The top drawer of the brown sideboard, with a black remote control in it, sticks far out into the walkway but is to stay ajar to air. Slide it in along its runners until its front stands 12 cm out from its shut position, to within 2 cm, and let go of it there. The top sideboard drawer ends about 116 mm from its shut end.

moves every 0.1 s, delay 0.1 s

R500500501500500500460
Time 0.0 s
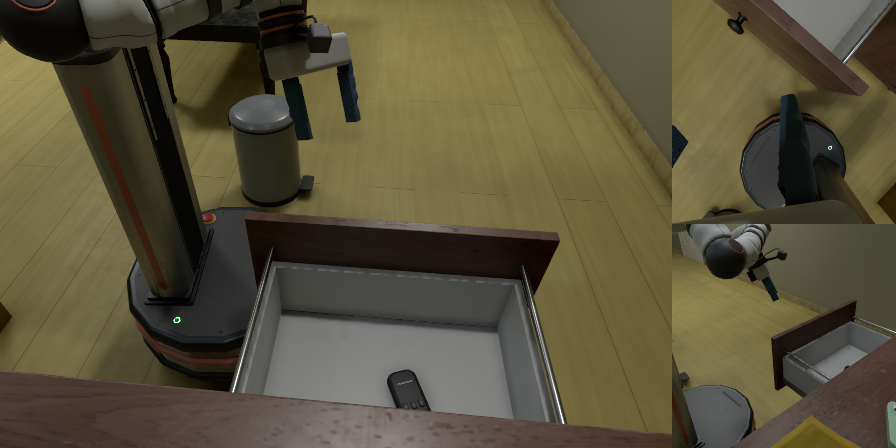C543 R491589390520590461435483426096e431538366

R502501501500500499460
R505503500501500497460
R511507498503500494460
R518511495505500490460
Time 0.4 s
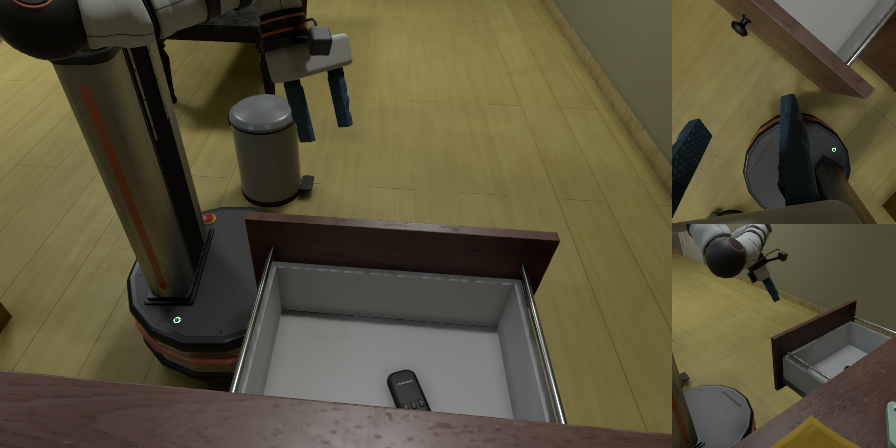C543 R492590390523590463434486426057e431538365

R524515494506501488460
R528518493506501486460
R532521492506501485460
R536523491507500485500
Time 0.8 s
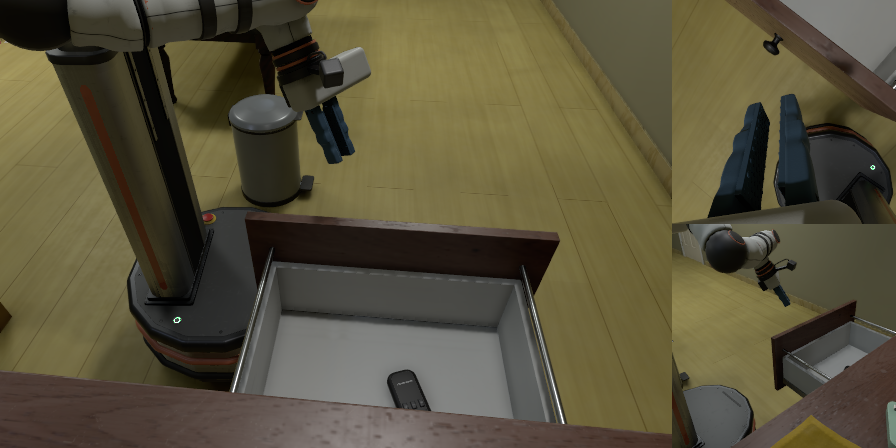C543 R503598386539587470432505427009e430534363

R538524491506500486500
R538524490505500488500
R538524490504500490500
R538524490503500491500
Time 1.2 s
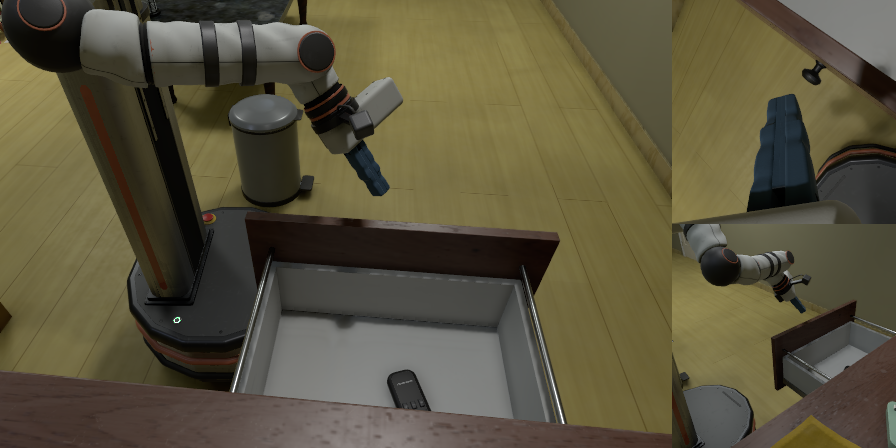C543 R520608381554581477434524429000e430543370

R534521491503500493500
R528518492
R521513493500500498500
R514508496500500498500
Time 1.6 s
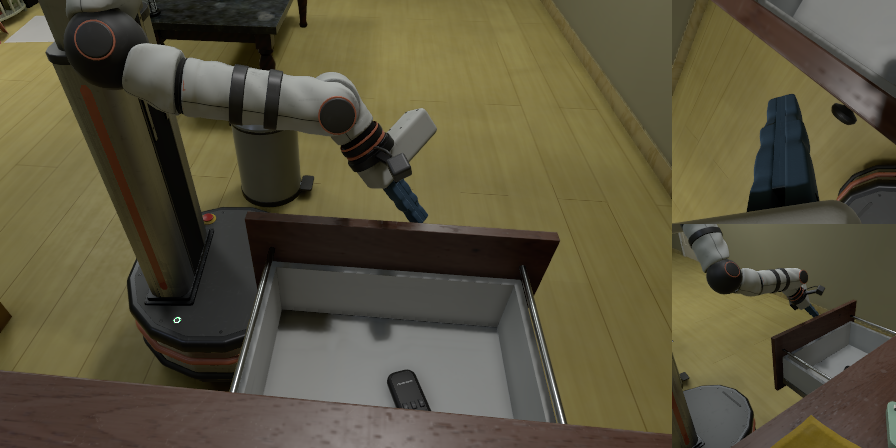C543 R533617377560577479436531430000e437553379

R506504499
R502501500
hold
hold
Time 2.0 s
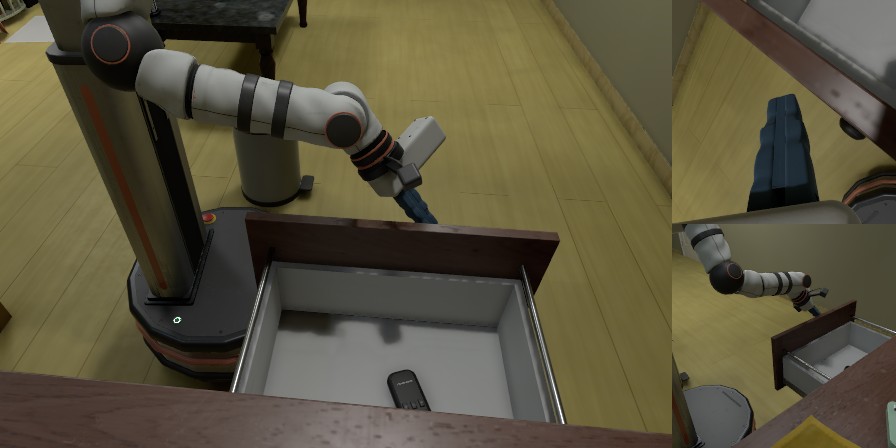C543 R536619376561577480436532430000e440554381

hold
R499500497
R499500492499500500500
R499500488498501501500
R498499484498502501500
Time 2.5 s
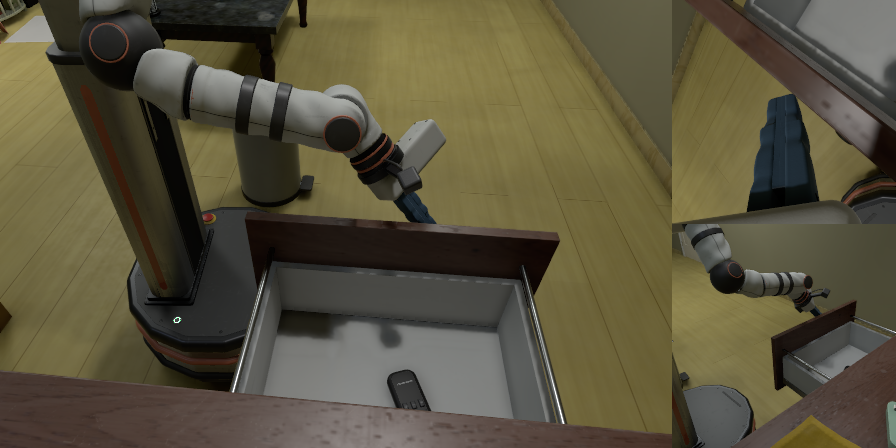C543 R536619374561576479436531430000e440554381

R498499479498502500500
R497500469496503501500
R496500460495504501500
R495500455494504501500
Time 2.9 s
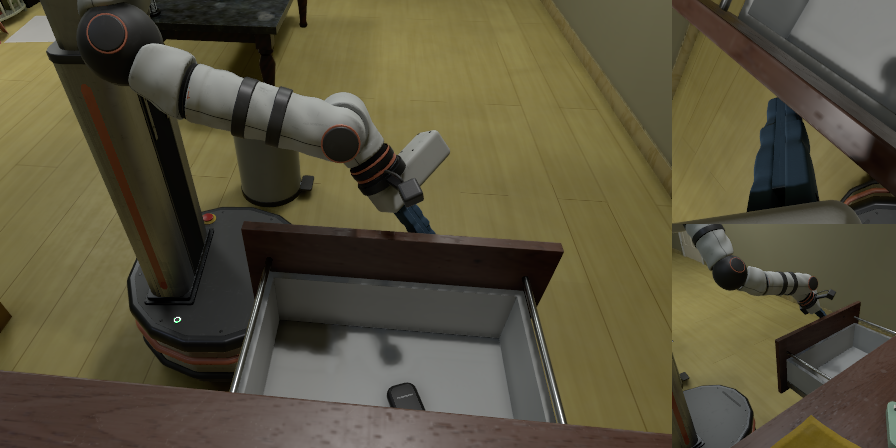C543 R535619365559577475433529431000e441552378

R495500454493504501500
R495500455493505502500
R496500457494505502500
R496500457494504501500
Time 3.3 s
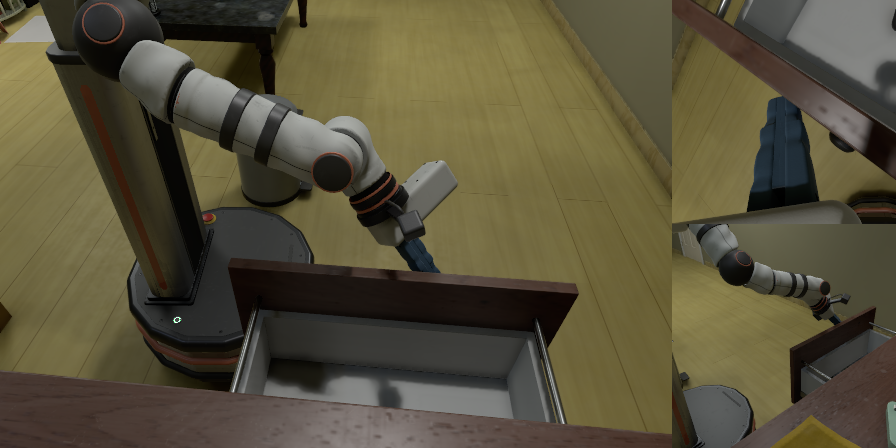C543 R534619348557576467429524433000e443548373

R496500460494504501500
R496500464494504501500
R496500470495504501500
R497500476496503501500
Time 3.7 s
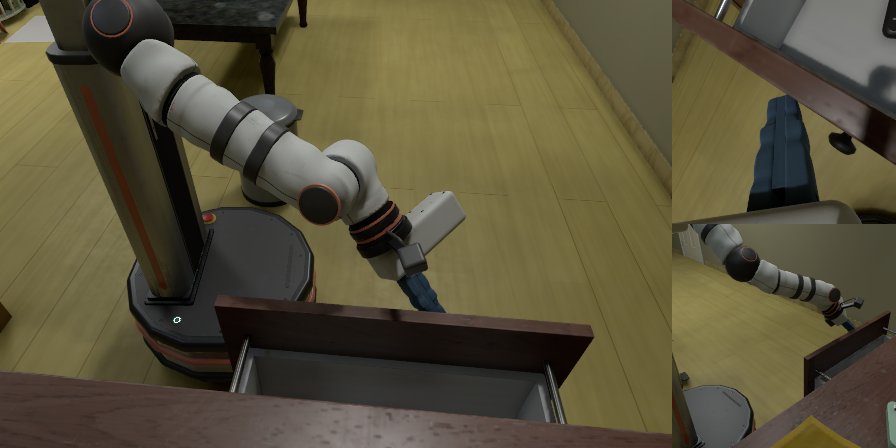C543 R532620333554574460426519435000e447546372

R497499482497502501500
R498499487
R498499491
hold
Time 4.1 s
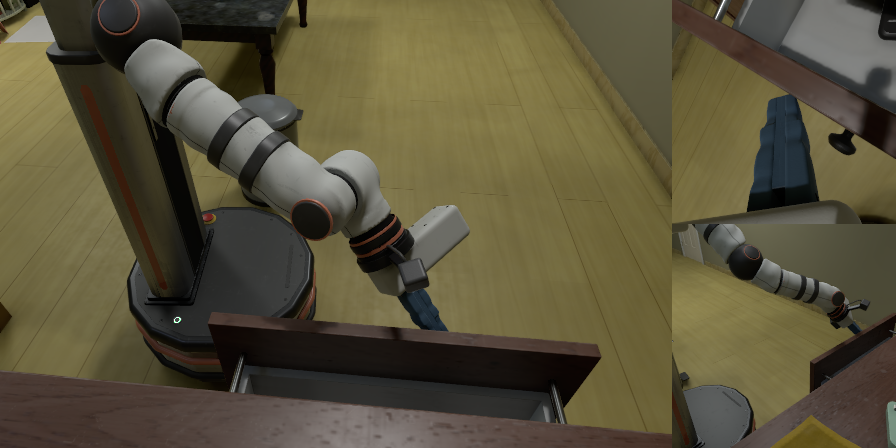C543 R532620328553574458425518436000e449545371

hold
R499499501
R500498508500499500540
R502495522502498499540
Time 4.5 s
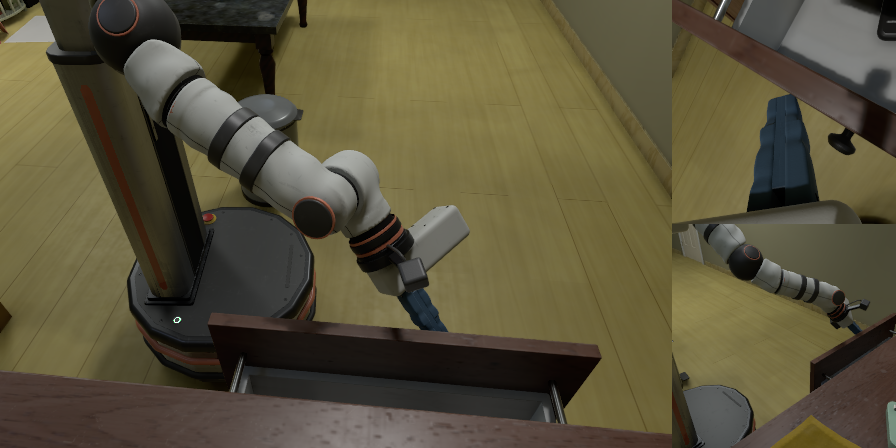C543 R532620328553574458425517436000e449545371

R504490535503496499540
R504483543505495499540
R505478545506495498540
R504476541505496499540
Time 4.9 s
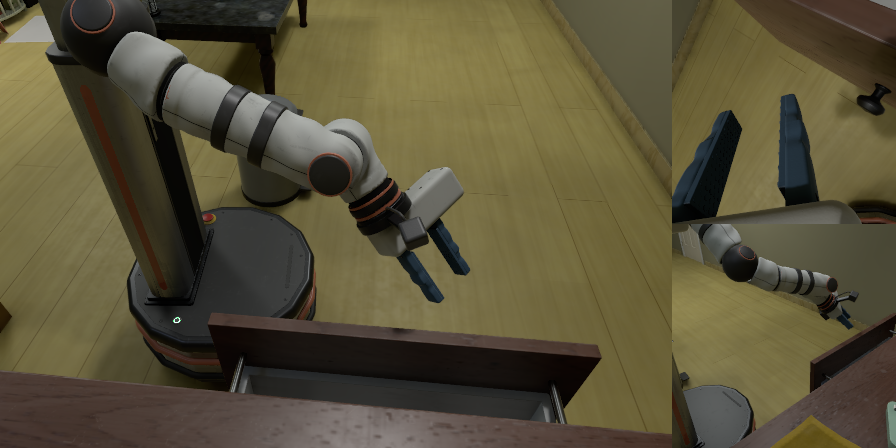C543 R533614343557575466429523433045e443544370

R503477533504497499540
R502482522503498499500
R501488513502498500500
R500494507
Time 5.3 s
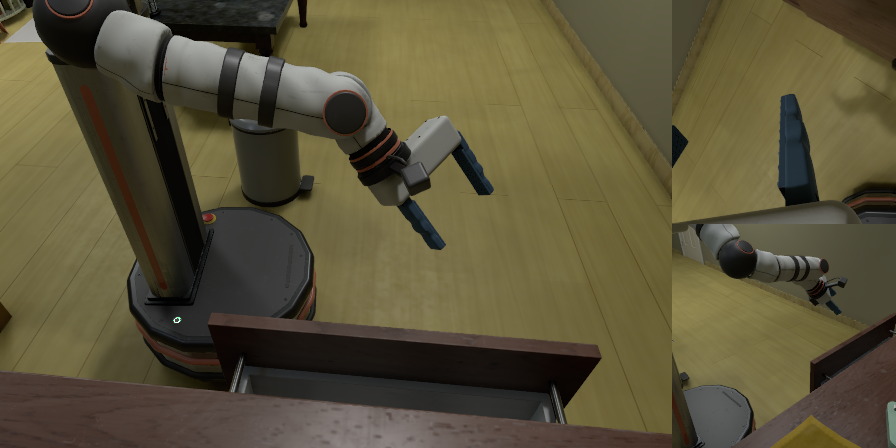C543 R534606355560575472433528431096e440541367

hold
hold
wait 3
R501499501
hold
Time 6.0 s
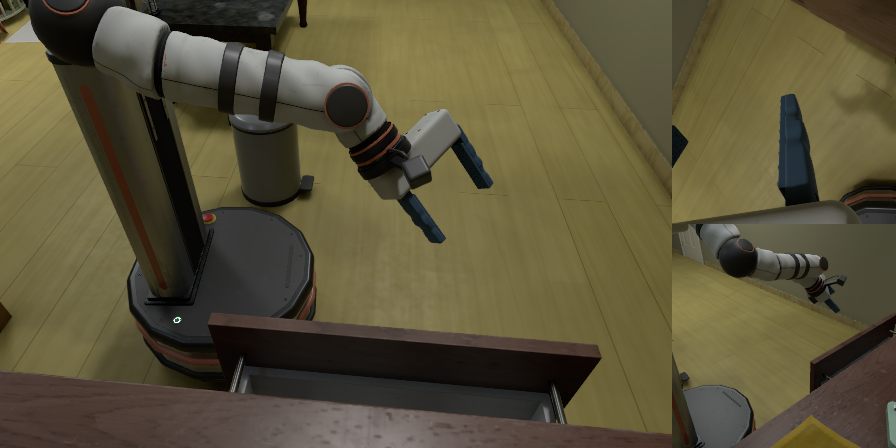C543 R534605356560575473433528431096e440540366

hold
hold
hold
hold
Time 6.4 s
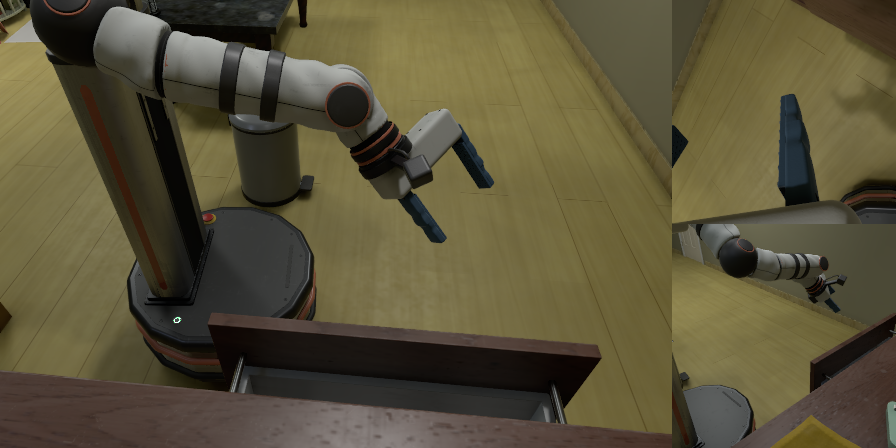C543 R535605356560575473433528431096e440540366

hold
hold
hold
hold
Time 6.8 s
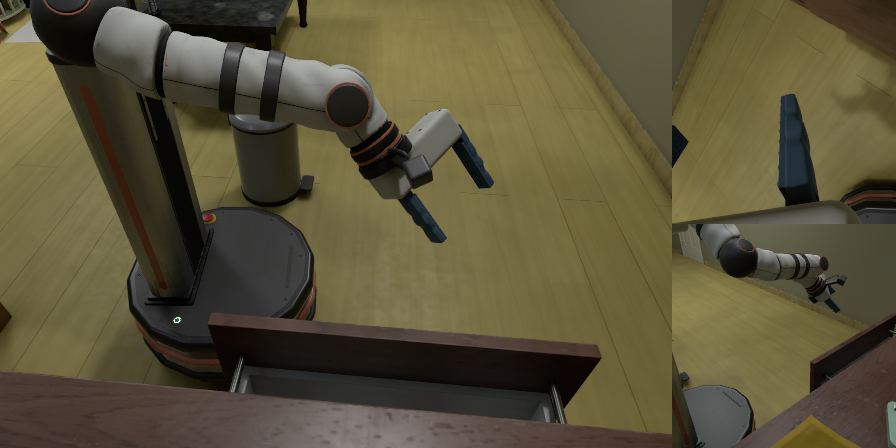C543 R535605356560575473433528431096e440540366

done
